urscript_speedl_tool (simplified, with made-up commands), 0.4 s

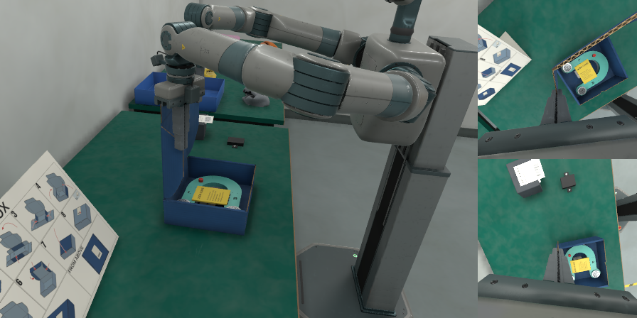R -106 433 1179, 0 100 1, 88 0 -47, 2. L -114 433 839, 1 100 -1, 54 0 84, 2. Base. Camera 715, 4 48 87, 100 -8 0

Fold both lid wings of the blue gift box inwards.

right: speedl(in_tool([-0.019, 0.080, 0.000, 0.01, 0.00, 1.30]), a=5)
right: rq_move(255)
left: speedl(in_tool([0.021, 0.079, 0.001, 0.01, 0.00, -1.28]), a=5)
left: rq_move(255)
set_base([0.000, 0.000, 0.000])
